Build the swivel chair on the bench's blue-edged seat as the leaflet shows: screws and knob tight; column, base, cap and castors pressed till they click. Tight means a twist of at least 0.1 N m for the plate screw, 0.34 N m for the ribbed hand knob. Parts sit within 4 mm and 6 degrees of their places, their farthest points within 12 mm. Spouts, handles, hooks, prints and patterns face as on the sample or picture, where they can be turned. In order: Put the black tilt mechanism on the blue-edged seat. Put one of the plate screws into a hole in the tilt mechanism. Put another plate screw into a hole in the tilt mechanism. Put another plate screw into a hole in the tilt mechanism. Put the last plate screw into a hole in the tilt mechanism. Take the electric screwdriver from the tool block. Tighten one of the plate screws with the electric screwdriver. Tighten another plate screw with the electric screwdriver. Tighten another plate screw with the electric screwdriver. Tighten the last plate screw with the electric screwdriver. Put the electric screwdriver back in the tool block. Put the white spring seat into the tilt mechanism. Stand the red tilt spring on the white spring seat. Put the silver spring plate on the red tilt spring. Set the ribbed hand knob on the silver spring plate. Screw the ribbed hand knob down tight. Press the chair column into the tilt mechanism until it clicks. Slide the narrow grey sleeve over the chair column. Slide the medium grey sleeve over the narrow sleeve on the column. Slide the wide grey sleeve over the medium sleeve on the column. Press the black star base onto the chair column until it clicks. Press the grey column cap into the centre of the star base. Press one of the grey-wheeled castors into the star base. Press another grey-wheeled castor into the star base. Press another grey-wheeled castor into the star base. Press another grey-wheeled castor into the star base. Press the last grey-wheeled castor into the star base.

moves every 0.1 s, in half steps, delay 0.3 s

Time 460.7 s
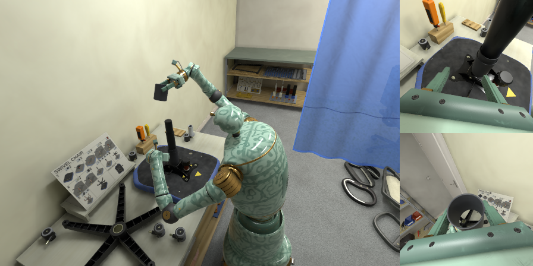C535 R442620519422528444445512582070e519660583 L430721502494565576599511499075e458727407

R505528501
hold
hold
R502500499
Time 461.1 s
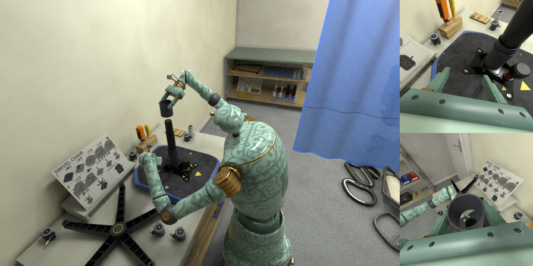C535 R445645521444555438426500568070e518666584 L422723497490568573599515500075e457726405

hold
R501522497
R500564493
R499598494
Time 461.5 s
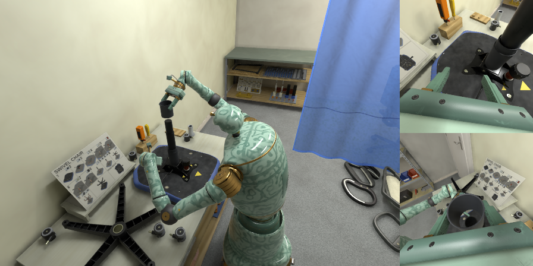C535 R445645521444556438426500567070e517666584 L422723497490568573599515500075e457726405

R501606497
R502606499
R502606499
R502608499
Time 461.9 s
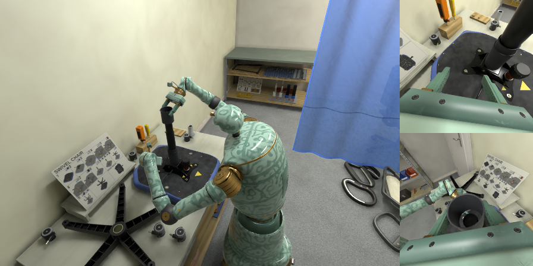C535 R445657520444555438426500567070e518675587 L422723497490568573599515500075e457726405

R503608501
R503604501502500499500
R502602499
R500588500
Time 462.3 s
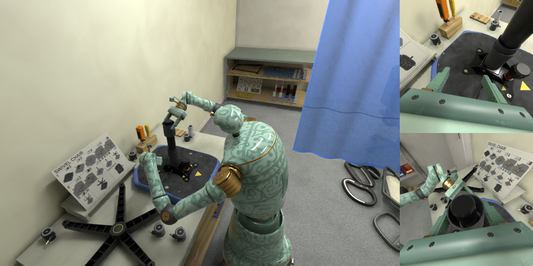C535 R445681520444555438426500567070e522691592 L422723497490568573599515500075e457726405

R500570500
R502542499
R503518498
hold
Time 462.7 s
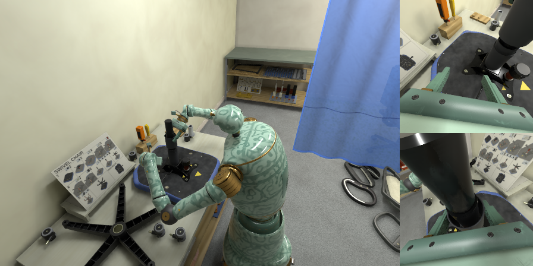C535 R445702520444556439426500567070e527704593 L422723497490568573599515500075e457726405

hold
hold
hold
hold
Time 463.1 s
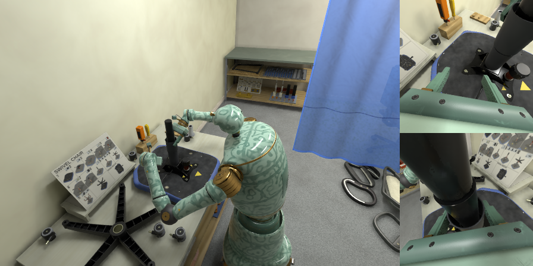C535 R445708520444556439426500567070e528708593 L422723497490568573599515500075e457726405

R500496500
hold
hold
R502498499
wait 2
R502502496
R504504495
R502506496
R502508499
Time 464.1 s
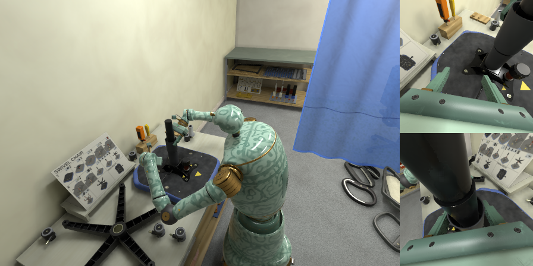C535 R445708520444556439426500567070e528708593 L422723497490568573599515500075e457726405

R502508499
R502508499
R500508500
R501506502
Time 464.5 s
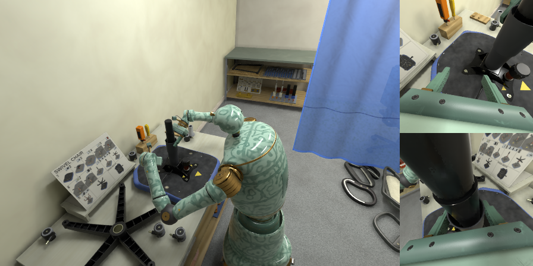C535 R445709519444556439426500567070e528709593 L422723497490568573599515500075e457726405

hold
R502500499
hold
hold
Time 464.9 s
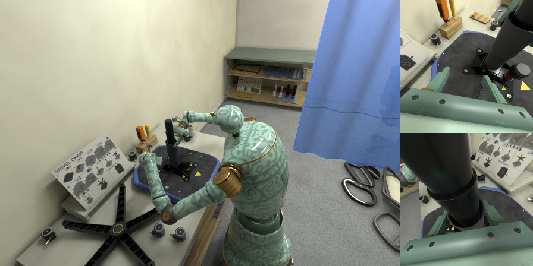C535 R445711519444556439426500567070e529710593 L422723497490568573599515500075e457726405

R502536499
R502570499
R501580502
R501568502
R502552499
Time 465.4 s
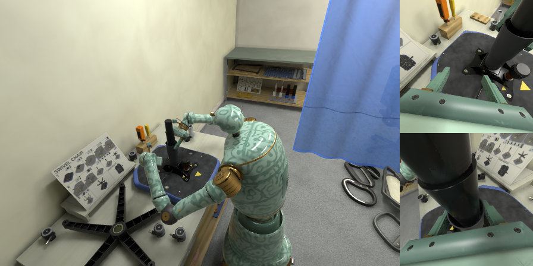C535 R445717519444556439426500567070e529711592 L422722497490568573599515500075e457726405

R502538499
R502528499
R501522502
R502512499
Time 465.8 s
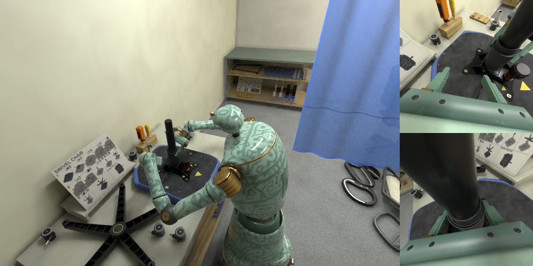C535 R445730519444556438426500567070e533720591 L422723497490568573599515500075e457726405

R502502499
hold
hold
R500498500500500500511 L480514454487514505531
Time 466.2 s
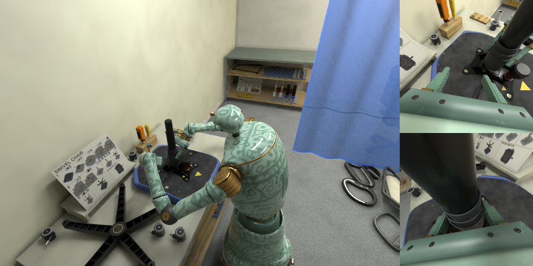C535 R445734519444556438426500567070e535723591 L422723497490568573599515500075e457726405

R504496502 L460528408474530511500
R513484511 L448534384469536511500
R526468524 L448532384469536511500
R539452542 L449532386468534512500e494468474
R544446548 L448532384468534512500e494472482
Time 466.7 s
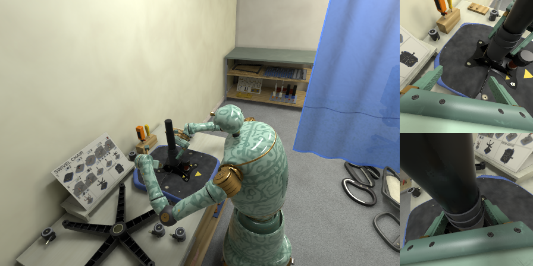C535 R445734519444556438426500567081e535722591 L418726488494574567598518488106e457723400

R533462532 L448530384468534512500
R513484511 L448530384468534512500
L446532384468534512500
L446532384468534512500
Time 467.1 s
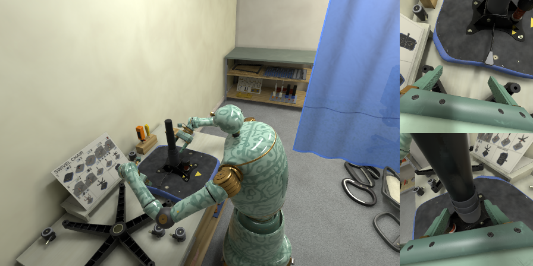C535 R452725527444556439426500567081e542716597 L407733463503587549589520459106e455716394

L446530384467534515500
L443528383467534515500
L443528383466534513500
L448526391468532512500
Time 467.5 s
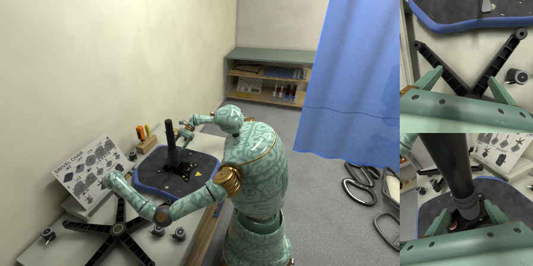C535 R454723529444556438426500567081e543715598 L396740438506596527574514434106e454710392

L467516431480520509500
L488504475
hold
hold
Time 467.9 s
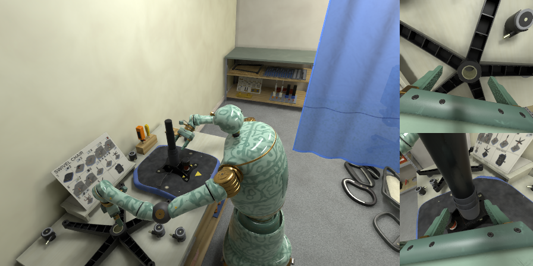C535 R454723529444556439426500567081e543715598 L385746414502600504553502416106e452707395

L500500500498500501500
hold
L501520502
L503556501500498500500
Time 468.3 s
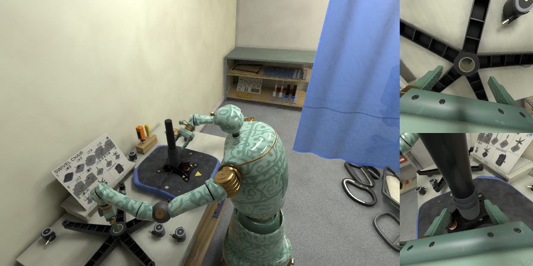C535 R454723529444556438426500567081e543715598 L383747411500600501551500414106e452707395

L504578500
L503572501
L503552501501498502500
L500536500
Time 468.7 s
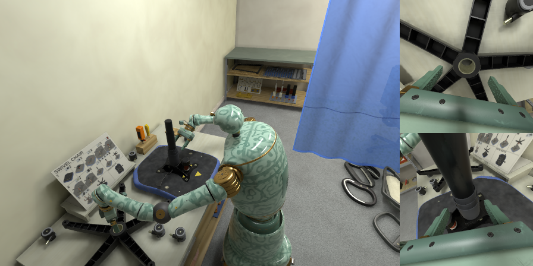C535 R454723529444556438426500567081e543715598 L383753411500600500551500414106e453710395

L499522498
L502510499
hold
R499500498 L502508499500500500460
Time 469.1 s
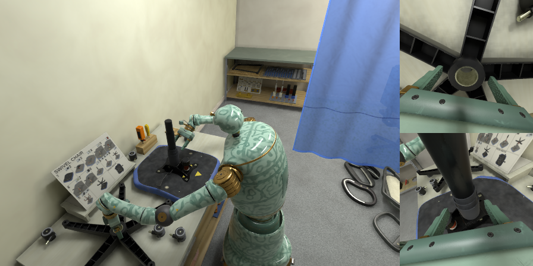C535 R454723529444556438426500567081e543715598 L384765411500600500552500415106e454715396

L502508499500500500460
L502506499502500499460
L501506502502500499490
L501498502502500499490
